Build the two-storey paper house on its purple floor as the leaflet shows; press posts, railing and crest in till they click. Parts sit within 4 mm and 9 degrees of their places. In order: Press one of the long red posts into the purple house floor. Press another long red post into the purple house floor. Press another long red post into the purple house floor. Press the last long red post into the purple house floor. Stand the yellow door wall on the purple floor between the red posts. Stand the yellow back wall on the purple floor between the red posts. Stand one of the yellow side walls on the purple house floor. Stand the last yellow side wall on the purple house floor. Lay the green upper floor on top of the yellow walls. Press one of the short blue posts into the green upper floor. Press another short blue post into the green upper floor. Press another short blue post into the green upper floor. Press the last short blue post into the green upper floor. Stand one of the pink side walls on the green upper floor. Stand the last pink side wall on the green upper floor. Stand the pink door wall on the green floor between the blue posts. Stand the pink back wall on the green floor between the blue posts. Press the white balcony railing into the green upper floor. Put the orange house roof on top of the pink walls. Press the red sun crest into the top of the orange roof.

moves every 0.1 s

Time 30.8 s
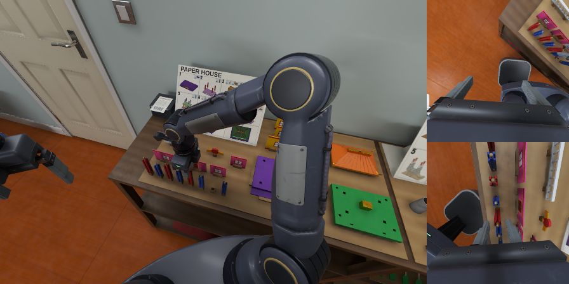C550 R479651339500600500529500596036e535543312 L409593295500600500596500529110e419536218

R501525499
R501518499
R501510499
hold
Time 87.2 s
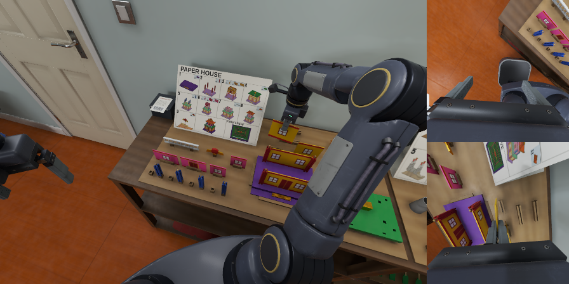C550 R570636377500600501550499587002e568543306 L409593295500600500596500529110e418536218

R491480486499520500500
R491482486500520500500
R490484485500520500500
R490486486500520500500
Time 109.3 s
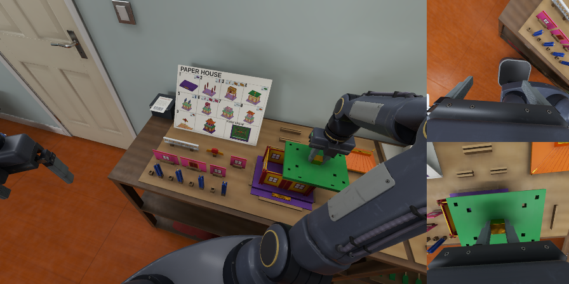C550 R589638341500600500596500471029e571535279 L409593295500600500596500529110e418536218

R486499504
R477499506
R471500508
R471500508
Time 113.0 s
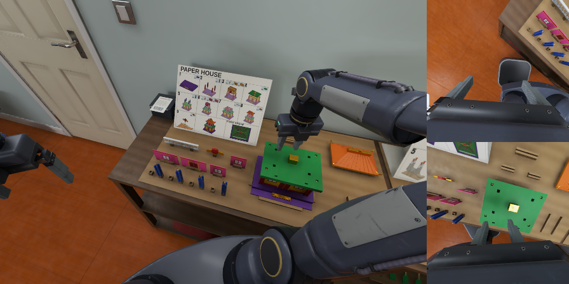C550 R558621342500600500600500508042e570533270 L409593295500600500596500529110e418536218

R473504492500480500500
R472506491500480500500
R473507491500481501500
R473508492500481501500
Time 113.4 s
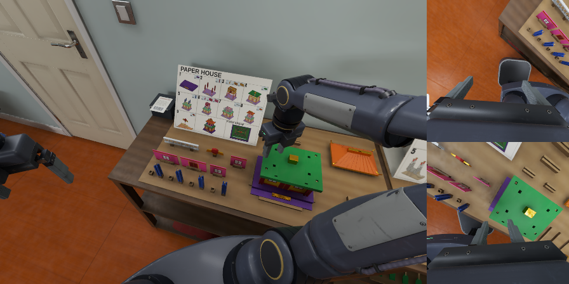C550 R546624339500600500594500535042e571534271 L409593295500600500596500529110e418536218

R474510492500480500500
R473511491500480500500
R473512491500481500500
R473513492500481501500
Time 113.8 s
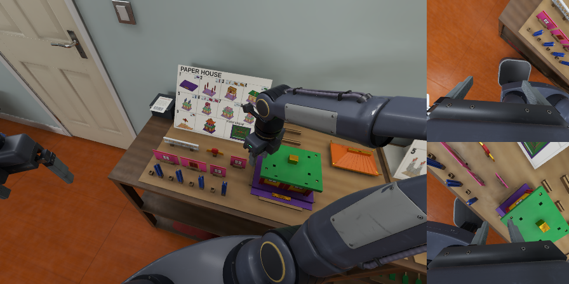C550 R535629336501600500580500561042e570534275 L409593295500600500596500529110e418536218

R474514492500480501500
R474515492500480500500
R473516491500480500500
R473517491500480500500
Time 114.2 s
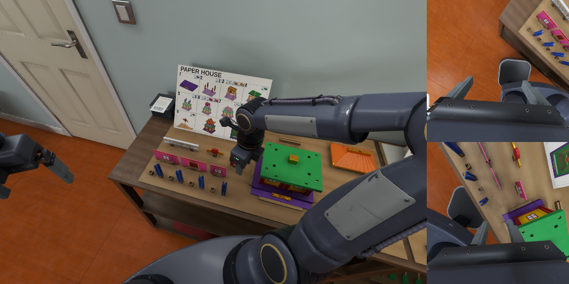C550 R524636332500600500559500581042e568534283 L409593295500600500596500529110e418536218

R474519492500481501500
R474520492500481501500
R477521493500483501500
R481520493500486500500
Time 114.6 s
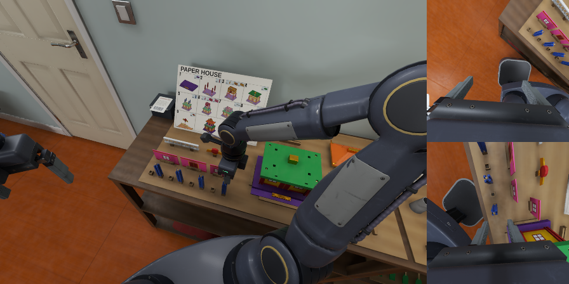C550 R514643330500600500538500593042e563536293 L409593295500600500596500529110e419536218

R488517495500491500500
R493513497501495500500
R498507499501498501500
hold
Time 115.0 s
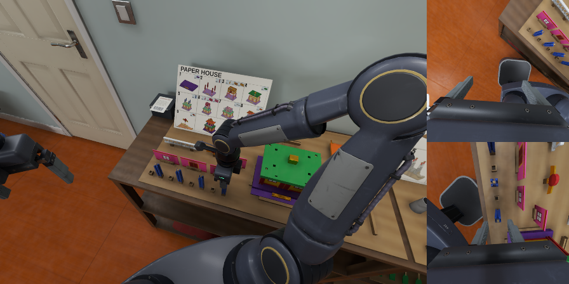C550 R511649329500600500529500596042e559537299 L409593295500600500596500529110e419536218

R501499499
hold
R500502499500500500494
R500510499
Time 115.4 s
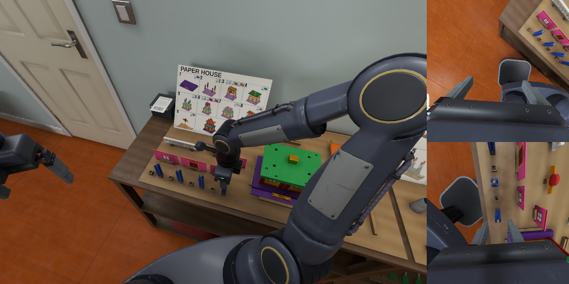C550 R511650329500600500529500596042e559537299 L409593295500600500596500529110e418536218

R501518499
R501525499
R501527499500500500500
R500522499
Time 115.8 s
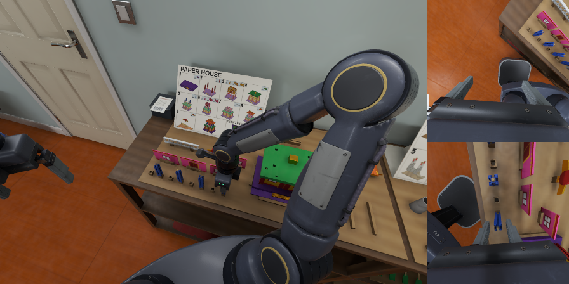C550 R511659329500600500529500596036e555540306 L409593295500600500596500529110e419536218

R500515499
hold
hold
hold
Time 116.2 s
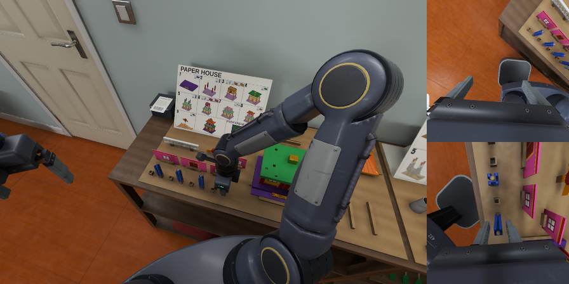C550 R511663328500600500529500596036e553541309 L409593295500600500596500529110e419536218

hold
R501500500500500500464
hold
hold
R500499499
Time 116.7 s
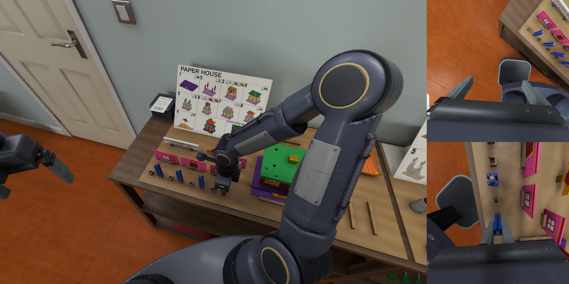C550 R511663329500600500529500596016e553541309 L409593295500600500596500529110e419536218

hold
hold
R500496499
R501488499
R501476499
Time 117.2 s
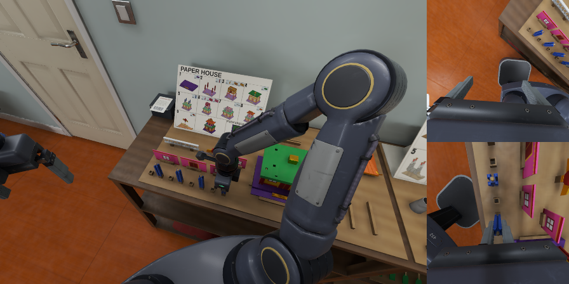C550 R511661328500600500529500596015e554540307 L409593295500600500596500529110e419536217

R502464500
R507457501
R517454504
R528454507
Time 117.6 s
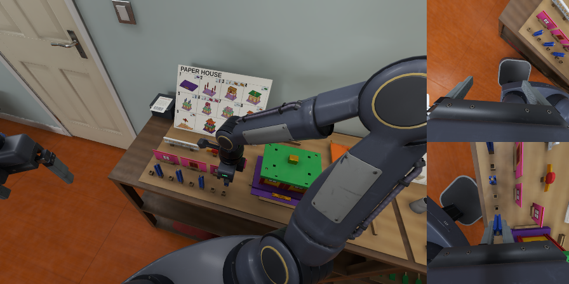C550 R514644330500600500529500596015e563536293 L409593295500600500596500529110e419536218

R537460509
R542467511
R547472513
R549477513
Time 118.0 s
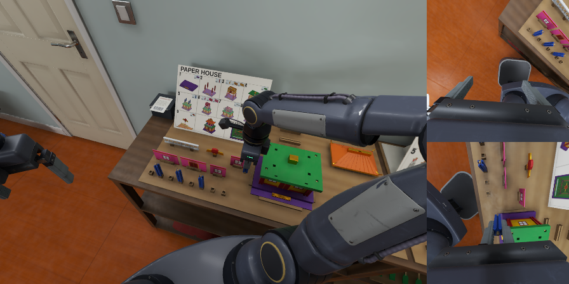C550 R530630334499600500529500596015e570534277 L409593295500600500596500529110e418536218

R551480513
R552483514
R553486514
R554489515
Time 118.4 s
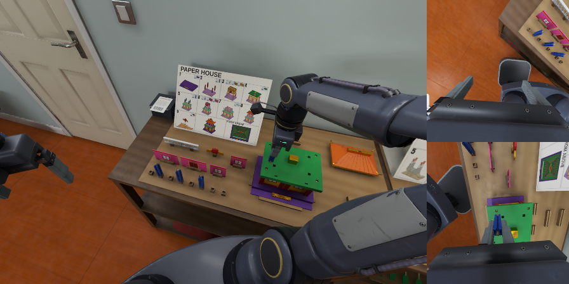C550 R549623339499600500529500596015e570534270 L409593295500600500596500529110e418536218

R554492515
R554495515
R553500514
R551505513
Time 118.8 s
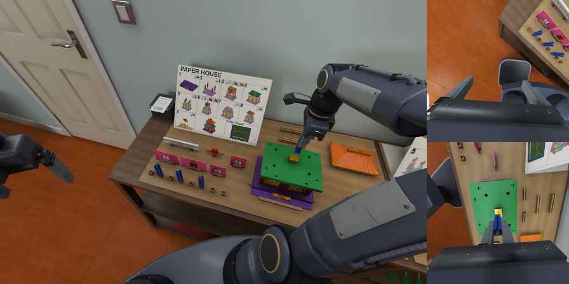C550 R574620346499600500529501596015e570534274 L409593295500600500596500529110e418536218

R544511512
R533515509
R519517505
R508513502
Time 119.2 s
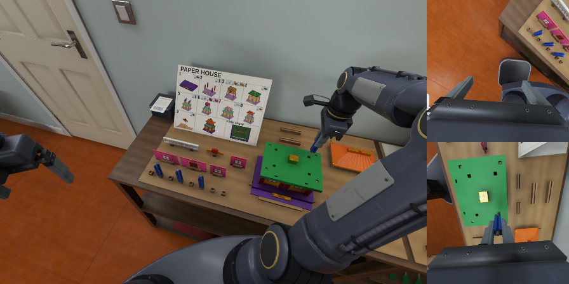C550 R588625350500600500529501596015e571535282 L409593295500600500596500529110e418536218

R502506499
hold
hold
hold
R499500500
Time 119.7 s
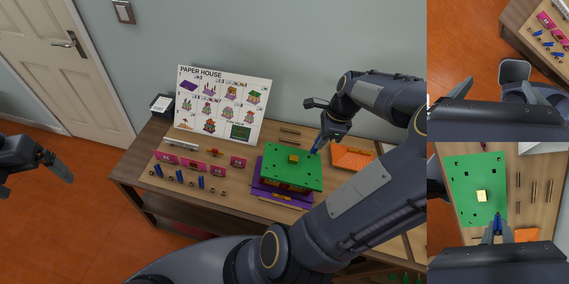C550 R589628351500600500529500596015e571535282 L409593295500600500596500529110e418536218

R499501500
R500503499
R500504499
R500505499
